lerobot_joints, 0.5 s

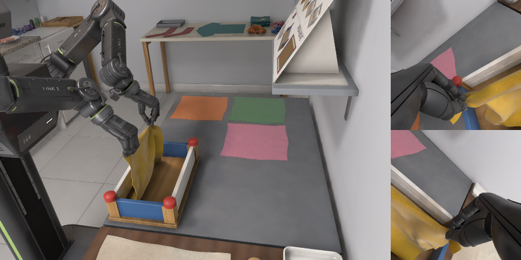R joints 133 31 -124 120 80 -60 90, 485 -82 217, -3 0 -100, 100 1 -3, 0, tips 13 34 105, 18 45 106, 4 42 105, -11 38 102, -23 40 92. L joints 135 27 -129 121 81 -64 105, 484 101 203, -3 -1 -100, -97 -25 3, 0, tips 14 -31 104, 19 -42 106, 2 -37 105, -11 -38 103, -24 -40 92. Torso joints 644. Base. Camera 859 -742 713, -22 83 -52, 97 21 -7
{"right_j1.pos": 133.0, "right_j2.pos": 31.0, "right_j3.pos": -124.1, "right_j4.pos": 120.3, "right_j5.pos": 80.1, "right_j6.pos": -60.5, "right_j7.pos": 89.6, "right_grip.pos": 0, "right_thumb_x.pos": 13.1, "right_thumb_y.pos": 33.6, "right_thumb_z.pos": 104.9, "right_index_x.pos": 17.6, "right_index_y.pos": 44.5, "right_index_z.pos": 106.2, "right_middle_x.pos": 4.4, "right_middle_y.pos": 41.8, "right_middle_z.pos": 104.5, "right_ring_x.pos": -10.6, "right_ring_y.pos": 37.8, "right_ring_z.pos": 102.2, "right_little_x.pos": -23.2, "right_little_y.pos": 39.8, "right_little_z.pos": 91.9, "left_j1.pos": 135.3, "left_j2.pos": 27.4, "left_j3.pos": -128.9, "left_j4.pos": 120.8, "left_j5.pos": 81.0, "left_j6.pos": -64.1, "left_j7.pos": 104.6, "left_grip.pos": 0, "left_thumb_x.pos": 13.9, "left_thumb_y.pos": -31.0, "left_thumb_z.pos": 104.3, "left_index_x.pos": 18.8, "left_index_y.pos": -42.4, "left_index_z.pos": 105.6, "left_middle_x.pos": 2.4, "left_middle_y.pos": -37.5, "left_middle_z.pos": 104.9, "left_ring_x.pos": -10.7, "left_ring_y.pos": -38.4, "left_ring_z.pos": 102.5, "left_little_x.pos": -23.6, "left_little_y.pos": -39.6, "left_little_z.pos": 91.8, "t1.pos": 644.0, "forward.pos": 0.0, "left.pos": 0.0, "turn_left.pos": 0.0}

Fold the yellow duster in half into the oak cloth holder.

{"right_j1.pos": 131.2, "right_j2.pos": 30.5, "right_j3.pos": -125.2, "right_j4.pos": 119.5, "right_j5.pos": 75.7, "right_j6.pos": -59.2, "right_j7.pos": 91.7, "right_grip.pos": 0, "right_thumb_x.pos": 17.2, "right_thumb_y.pos": 64.5, "right_thumb_z.pos": 88.4, "right_index_x.pos": 16.2, "right_index_y.pos": 25.3, "right_index_z.pos": 97.2, "right_middle_x.pos": 4.3, "right_middle_y.pos": 35.7, "right_middle_z.pos": 101.2, "right_ring_x.pos": -10.6, "right_ring_y.pos": 37.7, "right_ring_z.pos": 102.2, "right_little_x.pos": -22.7, "right_little_y.pos": 39.7, "right_little_z.pos": 91.8, "left_j1.pos": 131.5, "left_j2.pos": 28.0, "left_j3.pos": -127.8, "left_j4.pos": 120.1, "left_j5.pos": 75.3, "left_j6.pos": -64.9, "left_j7.pos": 105.2, "left_grip.pos": 0, "left_thumb_x.pos": 16.9, "left_thumb_y.pos": -60.0, "left_thumb_z.pos": 90.0, "left_index_x.pos": 15.0, "left_index_y.pos": -23.2, "left_index_z.pos": 96.1, "left_middle_x.pos": 4.7, "left_middle_y.pos": -30.3, "left_middle_z.pos": 100.6, "left_ring_x.pos": -10.6, "left_ring_y.pos": -39.0, "left_ring_z.pos": 102.5, "left_little_x.pos": -23.5, "left_little_y.pos": -39.5, "left_little_z.pos": 91.8, "t1.pos": 644.2, "forward.pos": -0.1, "left.pos": 0.0, "turn_left.pos": 0.0}
